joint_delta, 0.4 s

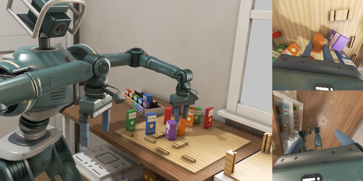R joints 111 54 -91 121 -71 97 -112, 364 -202 243, 0 0 -100, 0 -100 0, 110. L joints 90 70 -97 90 -90 83 -21, 463 425 90, 0 0 -100, -67 -74 0, 34. Torso joints 403. Base. Camera 798 -959 647, -36 88 -29, 92 39 4

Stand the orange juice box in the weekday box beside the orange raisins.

R500501500501500500500500 L519507512507506530499497 B500500500
